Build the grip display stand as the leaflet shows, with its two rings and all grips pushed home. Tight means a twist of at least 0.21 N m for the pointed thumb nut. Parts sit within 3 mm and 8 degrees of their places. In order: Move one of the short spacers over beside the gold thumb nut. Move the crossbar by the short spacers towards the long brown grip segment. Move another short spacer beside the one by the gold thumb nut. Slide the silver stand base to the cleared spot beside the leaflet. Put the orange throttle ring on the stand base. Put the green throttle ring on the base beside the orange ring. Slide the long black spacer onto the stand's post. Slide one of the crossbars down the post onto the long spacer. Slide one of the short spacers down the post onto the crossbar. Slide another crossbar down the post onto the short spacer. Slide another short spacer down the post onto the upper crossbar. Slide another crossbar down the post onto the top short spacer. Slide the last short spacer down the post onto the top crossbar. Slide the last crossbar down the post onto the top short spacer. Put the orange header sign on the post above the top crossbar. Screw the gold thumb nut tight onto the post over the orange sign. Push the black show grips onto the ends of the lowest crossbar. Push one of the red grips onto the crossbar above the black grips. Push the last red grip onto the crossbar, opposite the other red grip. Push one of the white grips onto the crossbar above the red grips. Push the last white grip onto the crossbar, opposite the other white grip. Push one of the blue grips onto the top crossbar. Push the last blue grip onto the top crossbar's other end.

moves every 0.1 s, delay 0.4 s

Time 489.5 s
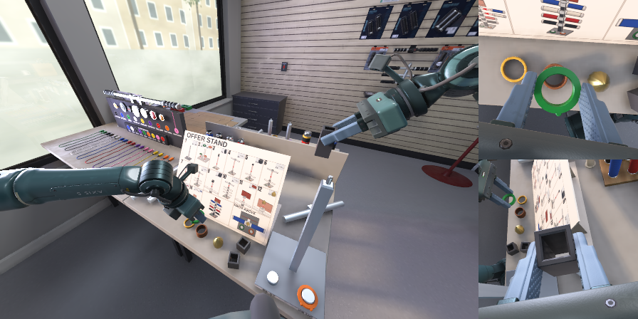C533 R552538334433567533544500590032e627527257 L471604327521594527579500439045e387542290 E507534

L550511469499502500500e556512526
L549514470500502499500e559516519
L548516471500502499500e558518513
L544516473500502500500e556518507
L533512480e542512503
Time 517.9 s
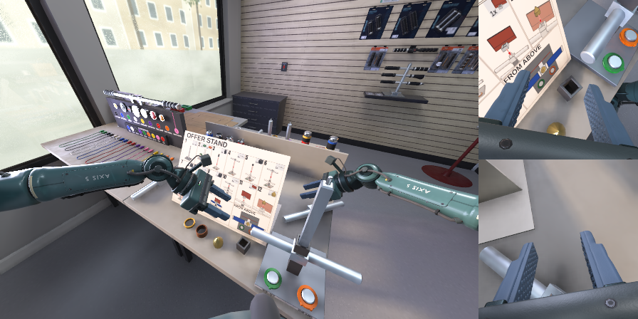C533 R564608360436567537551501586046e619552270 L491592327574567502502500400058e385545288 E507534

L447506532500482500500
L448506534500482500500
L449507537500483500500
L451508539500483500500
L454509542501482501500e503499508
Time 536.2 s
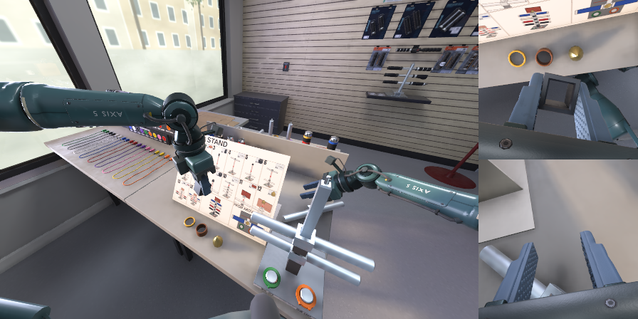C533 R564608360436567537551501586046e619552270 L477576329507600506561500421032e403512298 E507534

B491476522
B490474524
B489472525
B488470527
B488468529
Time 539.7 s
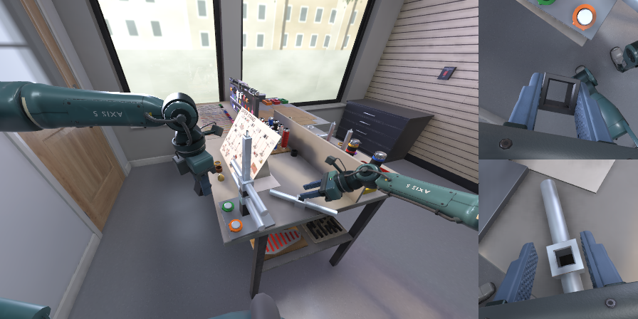C533 R564608360436567537551501586046e619552270 L477576329507600506561500421032e403512298 E507534

hold
R499500501500500500512 L501498501
R498499504501499500500 L506490503501502498500
R497498507 L512479507503505496500
R497499506 L520466512505508493500
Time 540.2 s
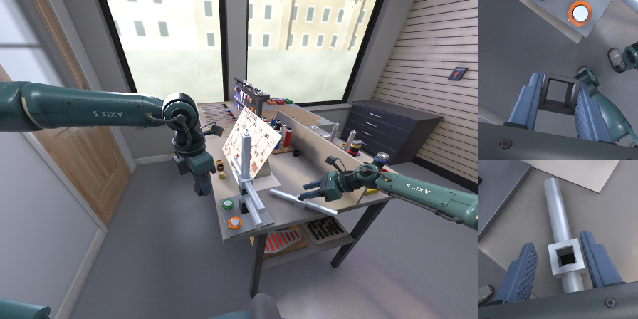C533 R564608360436567537551501586046e619552270 L477576329507600506561500421032e403512298 E507534

L527456515506510491500
L531450516506511489500
L532448517506511488500e514488502
L531449516506511488500
L528452514505510489500
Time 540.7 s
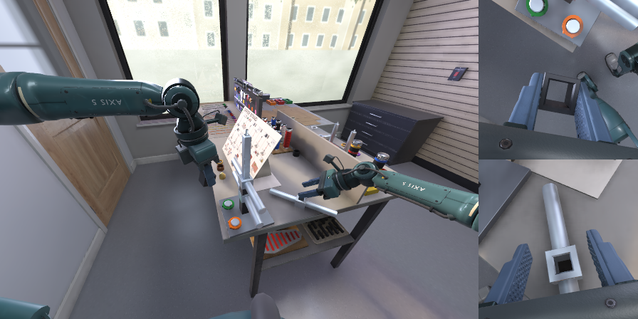C533 R563608362436567537550500586058e618552271 L482567332514599509555500417032e405510298 E507534

L522464511504508492500
L515477508503505494500
L507488504501503497500
L501496501500501499500
L500500500
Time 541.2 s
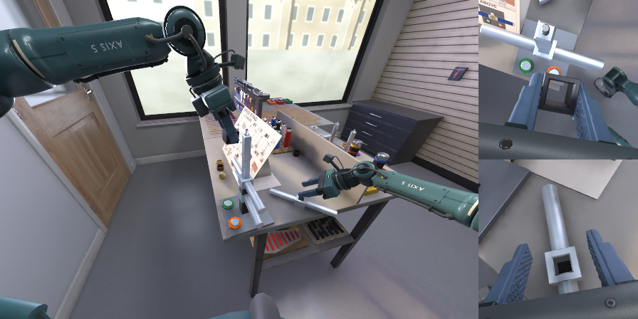C533 R563607362436567537550500586058e618552272 L499539341536592514537499407032e413504300 E507534

hold
R500502499500499500500 L501501501
R501512498500498500500 L506502509
R500522497500498500500 L511503517
R500529497 L513506519
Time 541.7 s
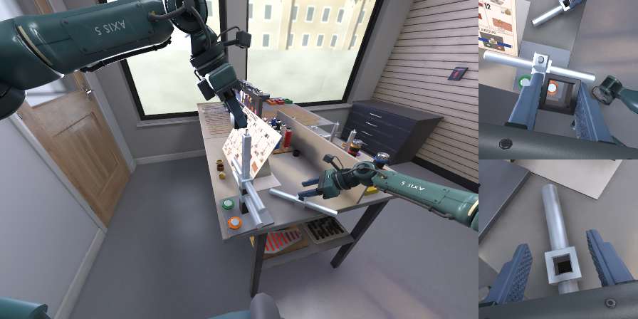C533 R563607362436567537550500586058e618552272 L503533343542590514532500405032e416503301 E507534

R500531498500499500500 L511508515501501501500
R500525499 L506510509
R500517499500500500460 L502513504
R500509500500500500460 L500514500
R500503500500500500460 L499514499
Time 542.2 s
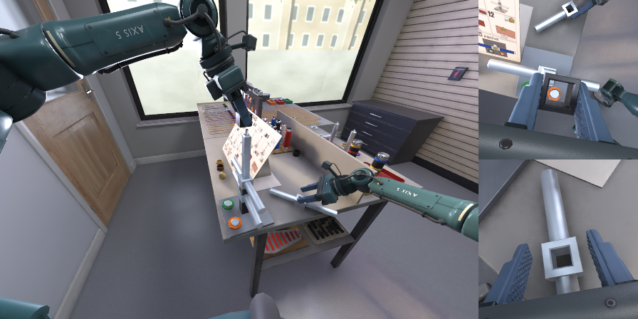C533 R563616361435567536548500588058e616557272 L506534348541590514532499405032e421504304 E507534

R500500500500500500460 L499514500
R500500499500500500490 L500513500e497502500
R500500500500500500490 L500507500
R500500500500500500490
hold
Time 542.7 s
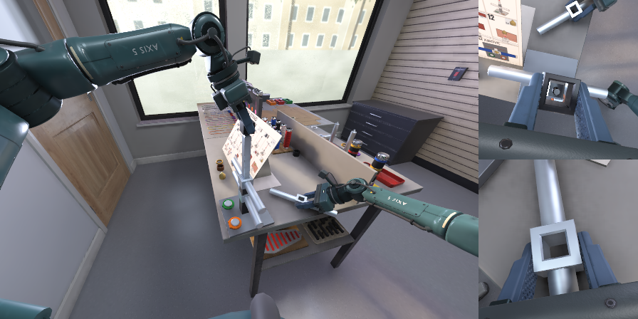C533 R563624361434567535548500588040e614561273 L508541351541590514532501405032e422507306 E507534

L500500500
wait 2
L500508500
L500516500499500499500
L500518500
L500516500
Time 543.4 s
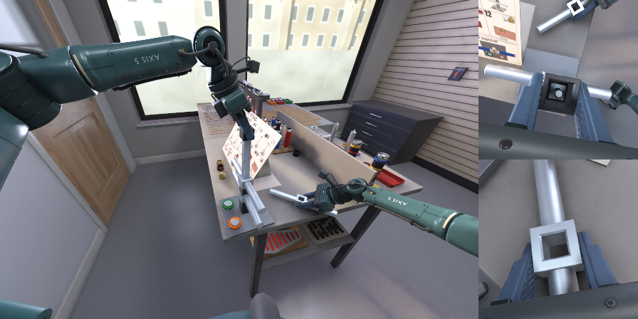C533 R563624361435567536548500588040e614561273 L508545351541590514531501405032e421508306 E507534

L500509500
hold
hold
hold
hold
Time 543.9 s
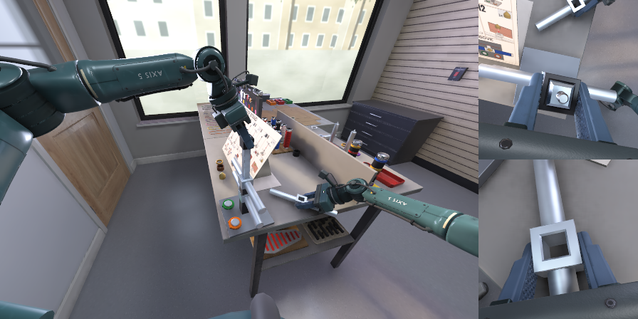C533 R563624361435567536548500588040e614562272 L508552351542590513531500405032e420511307 E507534

hold
L500499500
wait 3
L500500499500500500506
L500500499500500499500
L500499500502500495500
L501499500503500491500
L501499500504500488500
L501499500504500487506
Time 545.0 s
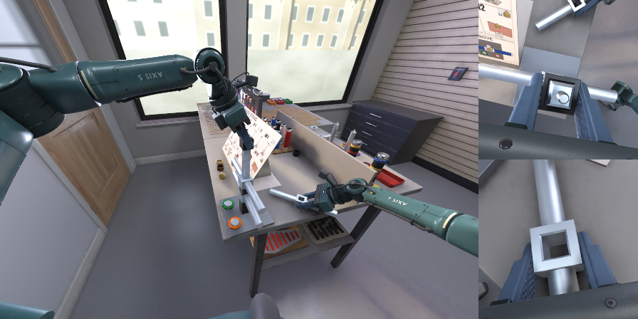C533 R563624361435567536548500588040e614561273 L508552350542590513531500405032e420511307 E507534

L501499500504500486500
L500499500504500486500
L500499500504501488500
L500500500504501491500
L500500500502500494500
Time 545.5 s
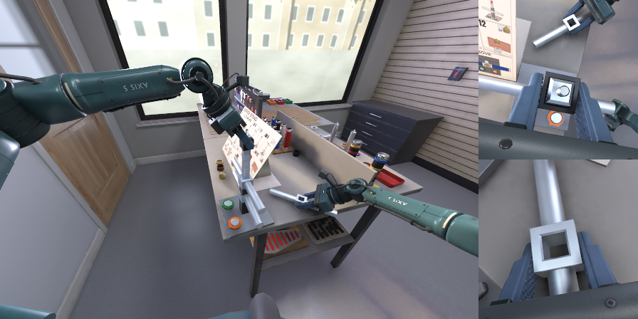C533 R563624361435567536548500588040e614562272 L509552351556581519532500405032e412516305 E507534

hold
hold
L500510500500501500490
L500521500
L500531500500500500500e498510501
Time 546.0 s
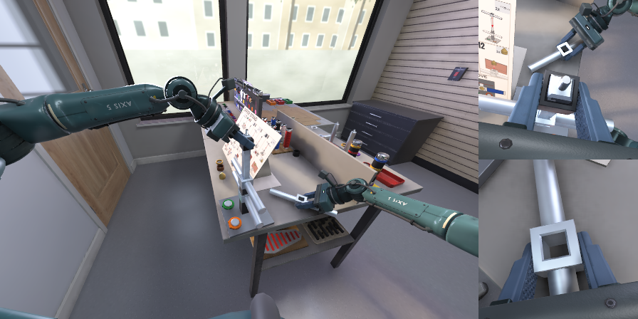C533 R563624361435567536548500588040e614561273 L509552351570567524532500405032e404522303 E507534

L500540500e498511501
L500541500
L500538500
L500528500
L500519500
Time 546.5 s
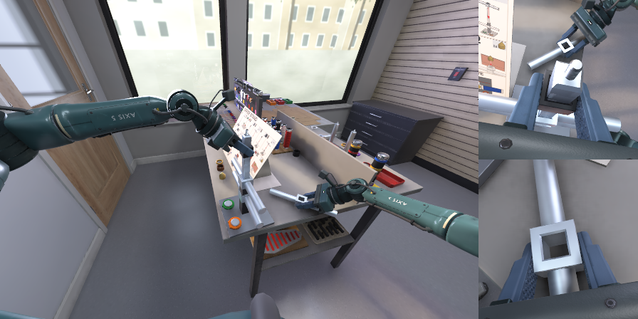C533 R563624361435567536548500588040e614561272 L509560351571567523532500405032e404526303 E507534

L500512500
L500510500
L500506500
hold
R500500500
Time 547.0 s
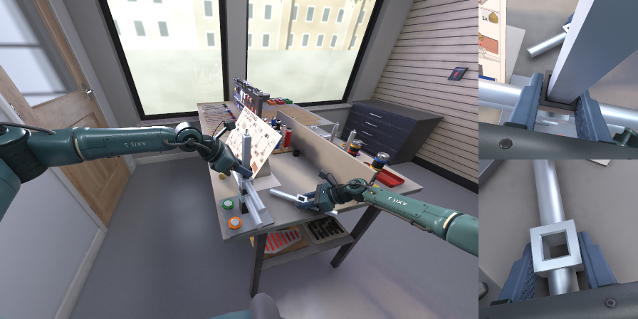C533 R563624361435567536548500588040e614561272 L509578351571567523532500405032e403532304 E507534

hold
R500498500 L500504500499500500514
R500489500 L500502500
R500476501 L501497500500500500500
R498460500
R495450498 L498497499
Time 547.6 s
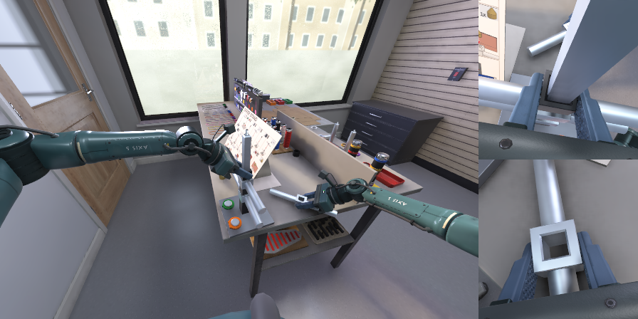C533 R563624361435567536548500588040e614562273 L509579351571567524532500405032e403533304 E507534

R490444497e510467497 L492492497
R487442495e508469497 L485485495
R486441494e506471497 L477479494500499500500
R486441494500501501500 L471475494500496501500
R486441495500503501500 L464471499499490502500
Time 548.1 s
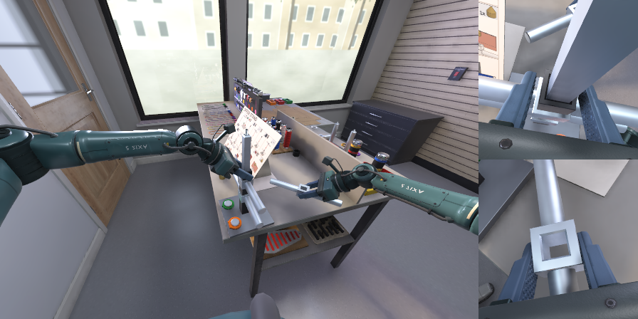C533 R561606360435567536548500588040e618553271 L508579350571567523532499405046e403533304 E507534

R486441496500506500500 L457468505499484503500
R486442496500510500500 L454467508498480504500
R486442496500512501500 L453467509497479504500e484483477
R484443495500513501500 L453467508497480504500
R480444493500514500500e492461496 L454467508497480504500
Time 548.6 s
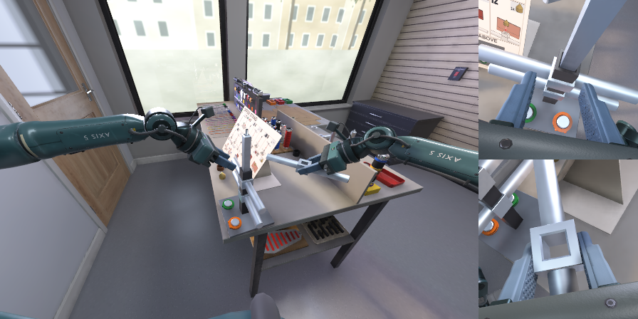C533 R554574357436567538551500586040e621537269 L493565349566568530542500409046e393529295 E507534

R473449489500514500500 L455468508497481503500
R467456486500514501500 L458471506498482503500
R459469482500514501500 L468479504498486502500
R452482479499514500500 L480486503498491502500
R449492477499514500500 L490493502499496501500
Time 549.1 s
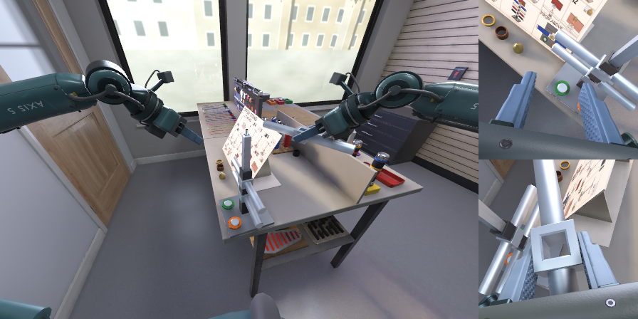C533 R544544354448567552571500571040e619518266 L467547354546574549573499432046e384521283 E507534

R449497476500514501500
R451499476500514501500e454464506
R454499478499513501500
R465499483499510501500
R477499489500506501500
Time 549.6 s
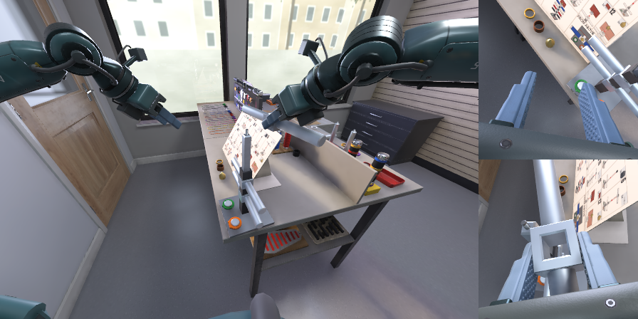C533 R520532343464567565587499549040e606498268 L454538356534577554584500446046e382519279 E507534

R490499495500503500500
R498498499500501500500
hold
hold
R504500510
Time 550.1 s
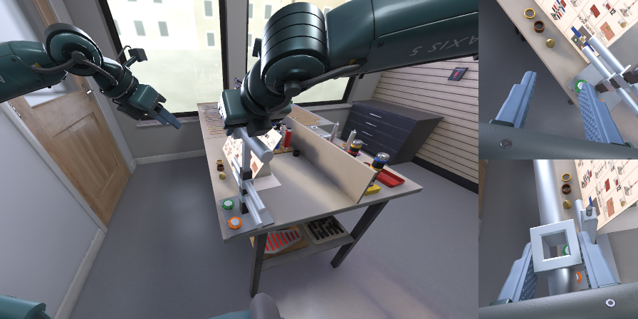C533 R501533334476567570595500532040e584484271 L454538356534577554584500446046e381519279 E507534

R507500521
R511500531501501500500
R512500535e500509509
R510502529e499508508
R507505520
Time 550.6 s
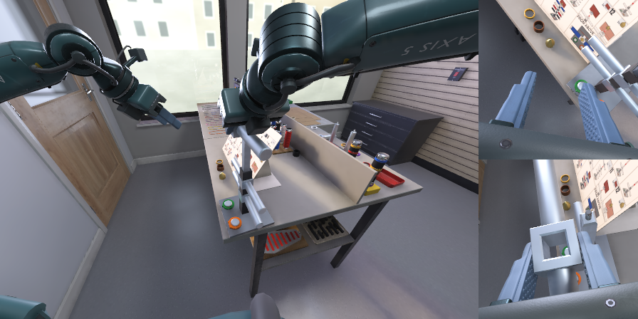C533 R502533338477567570595500532040e584484272 L455538356534577554584500446046e382519279 E507534

R503509509
R501512502
R500514499
R500513499
R500512499
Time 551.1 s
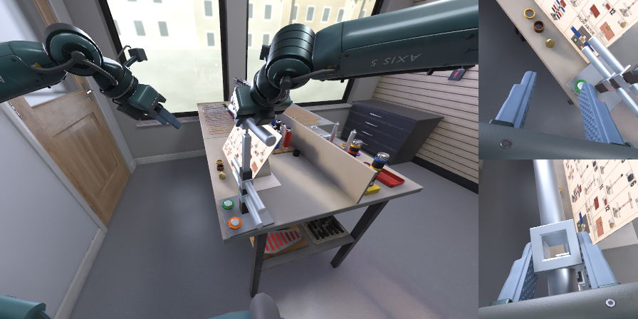C533 R507535352477567571595500531040e584489277 L454538356534577554584500446046e381519279 E507534

R500511499
R500510500
hold
hold
hold
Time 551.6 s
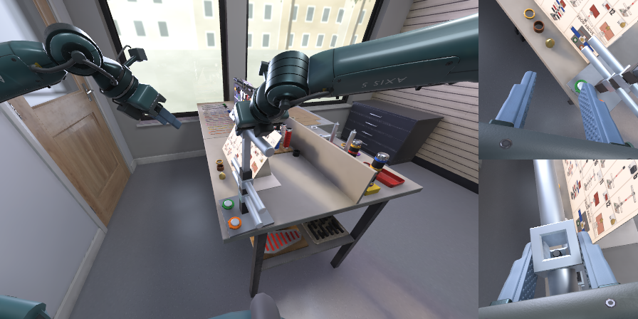C533 R507541352477567571595500531040e584492279 L454538356534577554584500446046e381519279 E507534

R500508501
R500520499e497503504
R500532499e496507508
R500537499e497513511
R500540499e496517513
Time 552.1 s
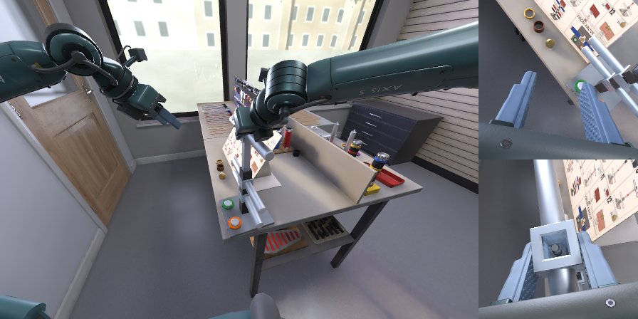C533 R507544352477567571595500531040e584493280 L454538356534577554584500446046e381519279 E507534

R500536499e497517512
R500526499e498513509 L500499500
R500516499
R500511499
R500509499500501500500
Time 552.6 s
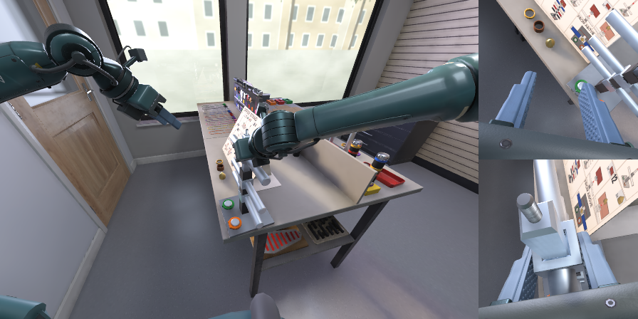C533 R507563352477567571595499531040e583498284 L454539356534577554584500446046e381519279 E507534

R500506499
hold
hold
R500504499498500500514
R500501500
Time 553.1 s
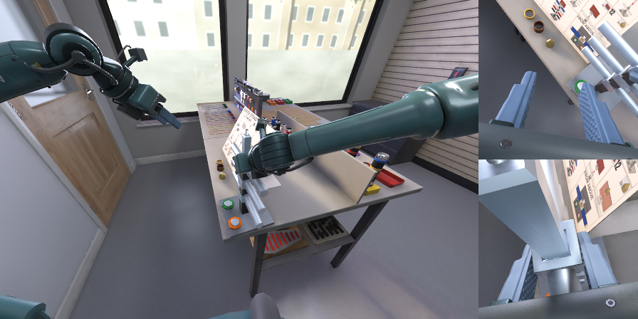C533 R507570352477565572595499530040e582504288 L454538356534577554584500446046e381519279 E507534

hold
R500497498
R502493492
R506486485
R513480480e515482483
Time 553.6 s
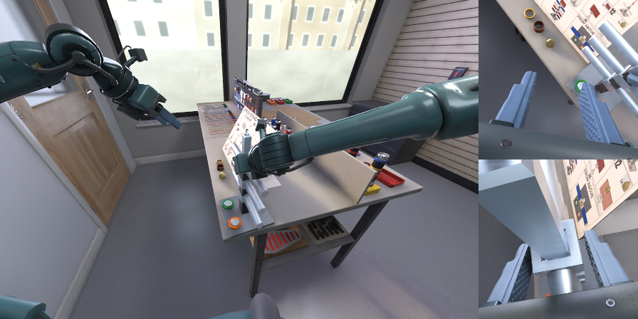C533 R506570352477566572595500530054e582504288 L454538356534577554584500446046e381519279 E507534

R521478478499500499500
R536481483498500499500
R550486490496500499500e543496467
R557488494496500499500e545499462
R557488494496500499500e543504461
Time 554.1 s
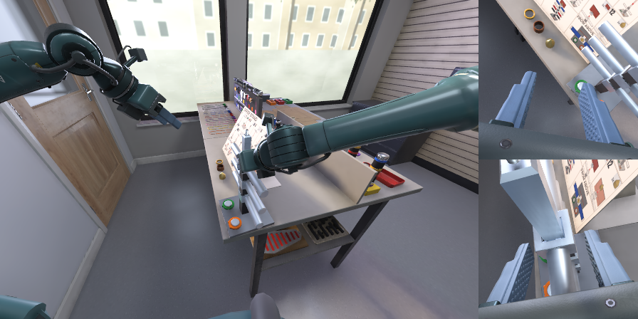C533 R511564345478566572595500530054e586499284 L455538356535577554584500446046e382519279 E507534

R556488493496500499500e541509460
R557488493496501499500e538516461
R557488493497501498500e537527464
R557488494497500498500
R555489494496500498500
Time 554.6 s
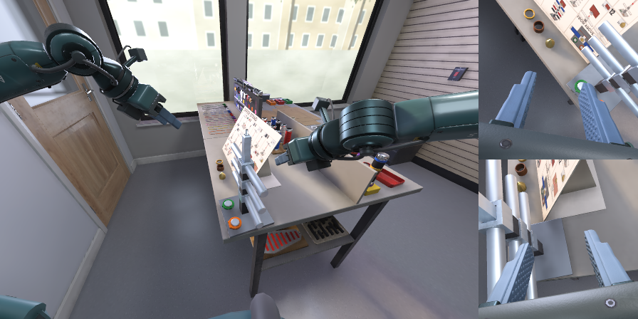C533 R538556339479571567595500530054e608497265 L454538356535577554584500446046e381519279 E507534

R550489494496500498500
R538492496
R525495497498500499500
R513498499
hold
